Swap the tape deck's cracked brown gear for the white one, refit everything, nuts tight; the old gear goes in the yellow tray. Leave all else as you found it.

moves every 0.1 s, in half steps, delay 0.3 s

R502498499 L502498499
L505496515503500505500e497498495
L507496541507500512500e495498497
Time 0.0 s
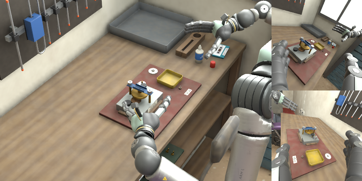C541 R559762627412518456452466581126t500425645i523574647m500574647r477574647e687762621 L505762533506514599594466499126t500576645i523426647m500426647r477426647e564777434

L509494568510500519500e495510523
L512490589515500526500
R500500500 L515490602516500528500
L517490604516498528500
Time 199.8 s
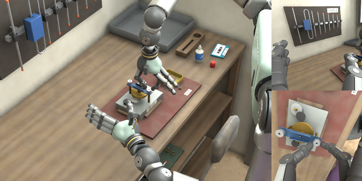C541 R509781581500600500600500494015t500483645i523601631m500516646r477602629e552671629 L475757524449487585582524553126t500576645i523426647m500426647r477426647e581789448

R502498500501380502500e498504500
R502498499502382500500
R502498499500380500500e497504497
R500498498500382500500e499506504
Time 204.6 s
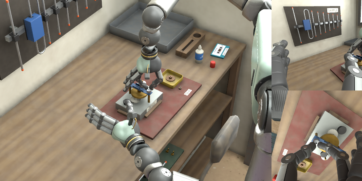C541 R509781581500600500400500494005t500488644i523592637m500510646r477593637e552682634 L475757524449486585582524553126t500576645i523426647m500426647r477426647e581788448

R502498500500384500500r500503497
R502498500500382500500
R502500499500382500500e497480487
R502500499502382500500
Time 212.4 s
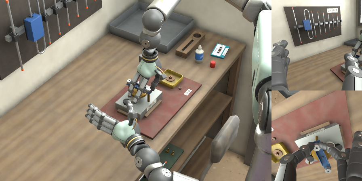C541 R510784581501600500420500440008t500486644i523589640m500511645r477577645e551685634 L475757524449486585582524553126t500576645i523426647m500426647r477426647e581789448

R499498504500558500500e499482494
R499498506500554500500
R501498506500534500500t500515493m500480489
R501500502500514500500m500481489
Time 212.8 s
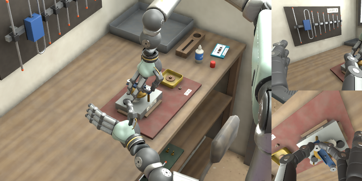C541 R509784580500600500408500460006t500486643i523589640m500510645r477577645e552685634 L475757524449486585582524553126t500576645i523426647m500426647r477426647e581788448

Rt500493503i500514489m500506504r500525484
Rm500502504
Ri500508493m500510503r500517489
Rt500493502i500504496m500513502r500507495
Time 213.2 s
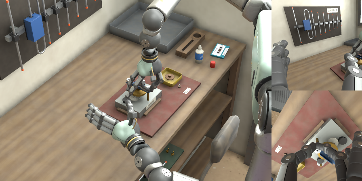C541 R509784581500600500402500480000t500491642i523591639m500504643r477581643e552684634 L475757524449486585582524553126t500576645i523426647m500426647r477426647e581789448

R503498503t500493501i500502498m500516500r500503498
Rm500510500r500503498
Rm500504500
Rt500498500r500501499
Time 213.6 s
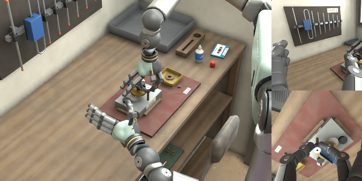C541 R509784581500600500402500480012t500484645i523600631m500514647r477600631e552684634 L475757524449487585582524553126t500576645i523426647m500426647r477426647e581789448

R500496498t500497500m500501500
R500486498t500494500m500504500
R502472500501498502500t500498500m500501500e504480499
R504456501504486509500t500496500m500503500e514468503
R503442503507472516500t500494500m500506500e522462509
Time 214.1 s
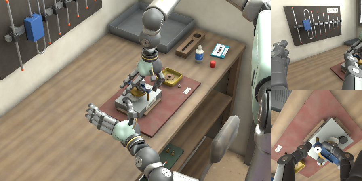C541 R509784581500600500402500480024t500479645i523602629m500521647r477602629e552684634 L475757524449486585582524553126t500576645i523426647m500426647r477426647e581789448

R504436507511460523500t500492500m500508500e530462513
R504438509516452528500e535448508
R504444511521448532500e536442502
R503450513524446530500e536454504
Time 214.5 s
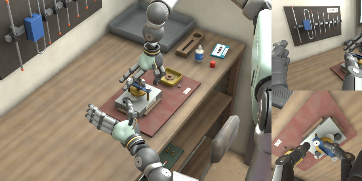C541 R509775582493600502405494469032t500475645i523602629m500524647r477603629e555677635 L475757524449486585582524553126t500576645i523426647m500426647r477426647e582788448

R501460513527450527500
R502470511527456525500
R502482509522466519500
R501492504516480512500
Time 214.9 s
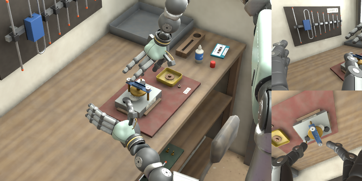C541 R509763585469595509427482434044t500469645i523602629m500531647r477603629e564666637 L475757524449486585582524553126t500576645i523426647m500426647r477426647e581788448

R501498502509490506500
hold
hold
hold
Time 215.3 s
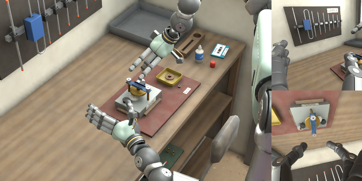C541 R508758587453587514449486415045t500468645i523602629m500531647r477603629e566664638 L475757524449486585582524553126t500576645i523426647m500426647r477426647e581788448

hold
hold
hold
hold
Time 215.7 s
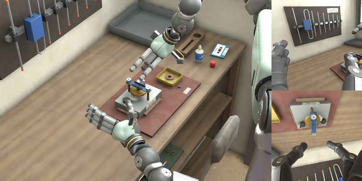C541 R508758587452586514450486414045t500468645i523602629m500531647r477603629e566664638 L475757524449487585582524553126t500576645i523426647m500426647r477426647e581788448

hold
hold
hold
hold
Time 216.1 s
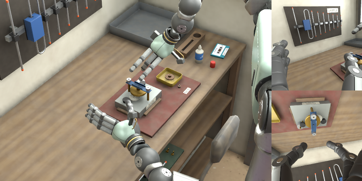C541 R508758587452587514450486414045t500468645i523602629m500531647r477603629e566664638 L475757524449486585582524553126t500576645i523426647m500426647r477426647e581788448

done
